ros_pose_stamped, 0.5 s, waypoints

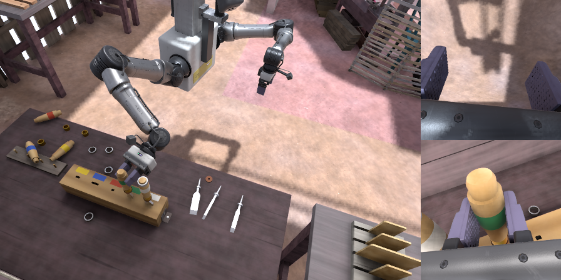R 261 -804 209, -8 -98 -17, -100 8 0, 31. L 448 3 108, 0 0 -100, 0 -100 0, 94. Base. Camera 678 -1064 983, -26 56 -79, 87 49 6
right_pose: {position: {x: 0.2614, y: -0.8035, z: 0.2086}, orientation: {x: 0.519, y: -0.564, z: 0.436, w: 0.472}}
right_gripper: {position: 0.0311}
left_pose: {position: {x: 0.4485, y: 0.0028, z: 0.1080}, orientation: {x: -1.000, y: 0.000, z: 0.000, w: 0.000}}
left_gripper: {position: 0.0940}
base: {forward: 0.0000, left: 0.0000, turn_left: 0.000}

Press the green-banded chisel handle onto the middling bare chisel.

right_pose: {position: {x: 0.2608, y: -0.8027, z: 0.2035}, orientation: {x: 0.516, y: -0.561, z: 0.439, w: 0.475}}
right_gripper: {position: 0.0471}
left_pose: {position: {x: 0.4487, y: 0.0023, z: 0.1076}, orientation: {x: -1.000, y: 0.000, z: 0.000, w: 0.000}}
